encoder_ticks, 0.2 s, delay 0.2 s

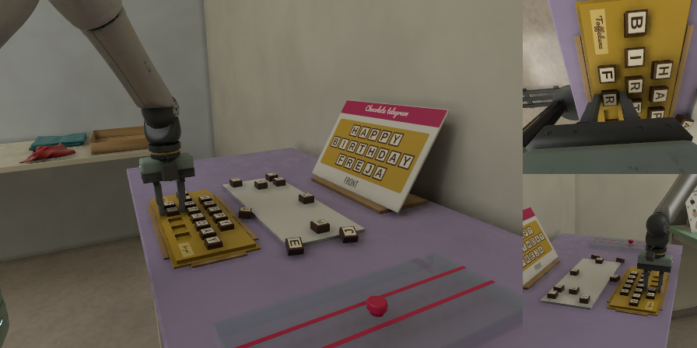R joints -33 40 17 96 -15 46 -33, 422 394 25, 0 0 -100, 100 1 0, 36. Torso joints 513. Camera 325 -421 322, 35 90 -27, 93 -38 -4
1667,2502,2244,3144,1872,2573,1676,36,513

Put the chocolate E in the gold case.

1674,2482,2249,3141,1880,2595,1673,36,513
